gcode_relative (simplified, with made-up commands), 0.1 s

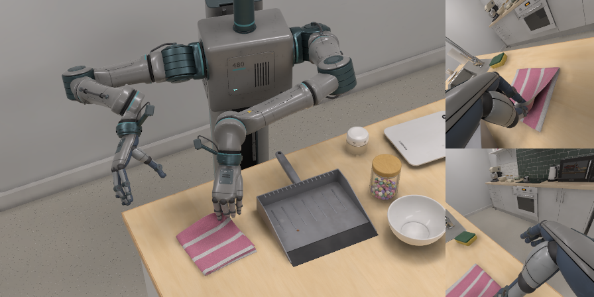R 539 -361 160, 56 43 -71, 61 -79 0, 93, tips 15 -10 122, 21 103 119, 4 105 123, -13 105 119, -28 102 98. L 569 -177 46, 3 0 -100, -94 33 -3, 0, tips 17 -46 122, 22 -59 122, 2 -47 123, -12 -48 120, -28 -50 106. Camera 1851 -353 1466, -73 11 -68, 19 98 -5

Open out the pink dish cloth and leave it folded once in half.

T1 G91 G1 X0.0 Y0.0 Z0.0 A0.0 B0.0 C0.0 S76.8
T1 M100 (thumb) 0.0 1.0 0.0
T1 M100 (index) 0.0 -2.0 0.0
T1 M100 (middle) 0.0 -1.0 0.0
T1 M100 (ring) 0.0 -1.0 0.0
T1 M100 (little) 0.0 -1.0 0.0
T2 G91 G1 X4.1 Y-5.4 Z7.9 A-0.2 B-1.5 C0.5 S0.0
